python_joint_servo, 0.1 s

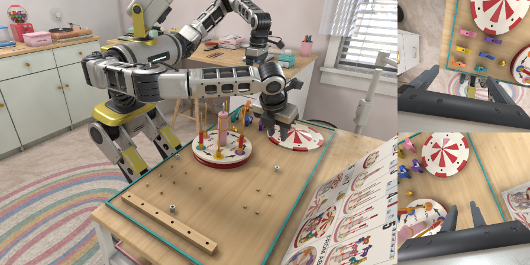R joints 96 15 -91 50 -68 77 -47, 604 -49 135, 7 42 -91, 98 -18 -1, 30. L joints -26 132 33 113 124 -76 40, 384 270 185, 0 0 -100, 0 -100 0, 110. Torso joints 221. Base. Camera 793 -739 527, -49 72 -50, 83 56 0
right.servo_j([1.673, 0.268, -1.594, 0.865, -1.178, 1.335, -0.816])
right.gripper.move(0.030)
left.servo_j([-0.458, 2.299, 0.571, 1.967, 2.168, -1.328, 0.692])
left.gripper.move(0.110)
torso.move(0.221)
base.move(0.000, 0.000, 0.000)

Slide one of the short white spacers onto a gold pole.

right.servo_j([1.581, 0.240, -1.591, 0.777, -1.192, 1.263, -0.904])
